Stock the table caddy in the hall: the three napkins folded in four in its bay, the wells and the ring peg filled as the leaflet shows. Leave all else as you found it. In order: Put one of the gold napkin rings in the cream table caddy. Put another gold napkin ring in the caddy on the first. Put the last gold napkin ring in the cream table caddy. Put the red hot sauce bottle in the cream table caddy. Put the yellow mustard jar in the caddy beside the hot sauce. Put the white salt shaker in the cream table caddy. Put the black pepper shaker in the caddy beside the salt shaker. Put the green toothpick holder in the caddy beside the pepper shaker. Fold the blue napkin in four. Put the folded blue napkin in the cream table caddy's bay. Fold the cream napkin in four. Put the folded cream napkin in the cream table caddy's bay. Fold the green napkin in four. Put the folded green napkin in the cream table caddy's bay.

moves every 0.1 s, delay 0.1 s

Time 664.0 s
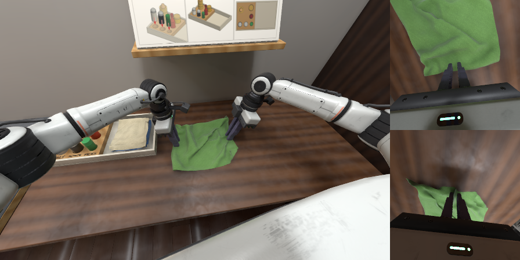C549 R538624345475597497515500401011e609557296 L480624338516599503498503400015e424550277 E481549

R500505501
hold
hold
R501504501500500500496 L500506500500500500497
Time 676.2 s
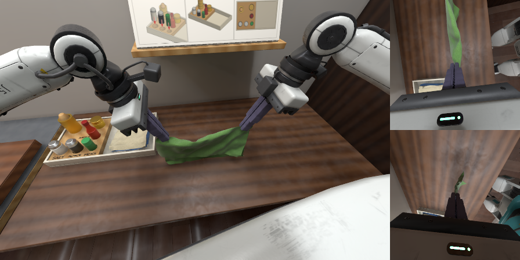C549 R538581321470595503514508401002e621542286 L478582312531594513516508402002e395535264 E481549

R502489479 L499489478498501501500
R501490481499500501500 L499490480
R500493486 L499493486
R500496492499500500500 L500496492
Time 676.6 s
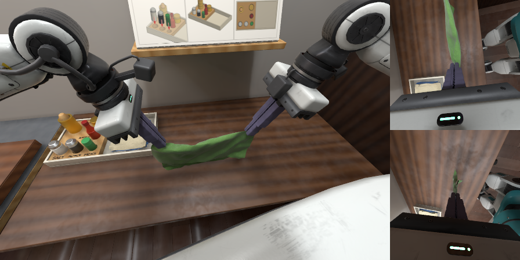C549 R539576312469595503514507401002e624539282 L477577303530595511515507401002e393532262 E481549

R500498496 L500498496
hold
hold
hold
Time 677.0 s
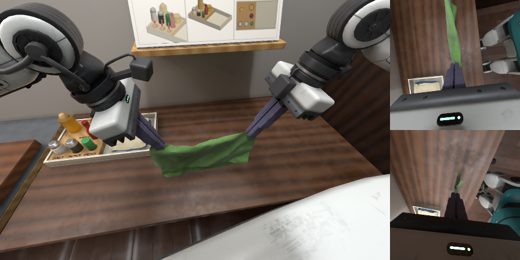C549 R539575310469595502514506401002e624538282 L477576301530595511515507401002e392531261 E481549

hold
hold
hold
hold
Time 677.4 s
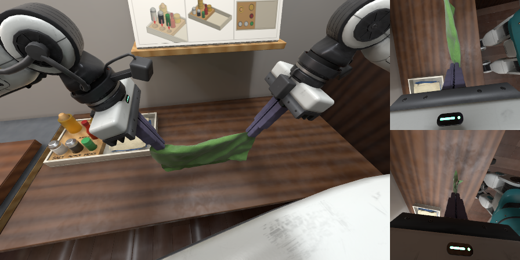C549 R539575310469595502514506401002e624538282 L477576301530595511515507401002e392531261 E481549

hold
hold
hold
hold
